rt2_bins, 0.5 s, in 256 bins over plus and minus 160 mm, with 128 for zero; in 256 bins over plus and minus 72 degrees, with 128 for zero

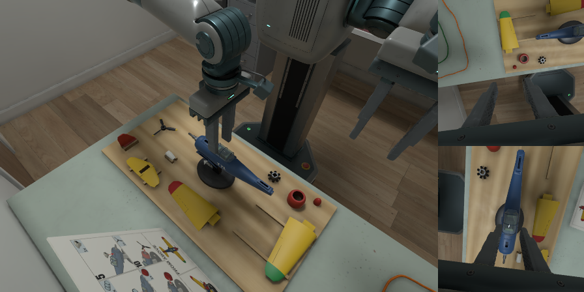R 547 106 964, 0 1 -100, 100 1 0, 36. L 453 369 1105, 0 0 -100, 0 -100 0, 54. Base. Camera 833 349 1427, -47 -40 -79, -67 74 2

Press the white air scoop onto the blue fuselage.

0 157 44 92 128 128 128 183 128 128 128 128 128 128 147 128 128 128
